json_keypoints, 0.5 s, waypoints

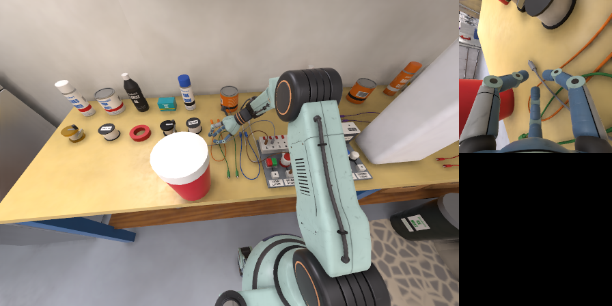R 555 238 57, -6 79 -61, 4 -61 -79, 28, tips 0 -22 146, 19 11 147, -19 11 147. Base. Head -5 55. Camera 41 204 639, 57 -5 -82, -9 -100 0
{"arm": {"points": [562.3, 143.8, 130.3, 554.4, 253.0, 75.7, 556.5, 223.8, 37.9], "thumb": [0.0, -21.8, 146.4], "index": [19.4, 10.9, 147.1], "middle": [-18.8, 10.6, 146.8]}, "base": [0.0, 0.0, 0.000], "head": [-0.086, 0.958]}

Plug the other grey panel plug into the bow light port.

{"arm": {"points": [537.3, 187.7, 109.0, 541.1, 296.8, 53.7, 540.0, 267.2, 16.1], "thumb": [0.0, -21.9, 146.4], "index": [20.0, 10.3, 147.0], "middle": [-19.2, 10.1, 146.7]}, "base": [0.0, -0.1, 0.000]}
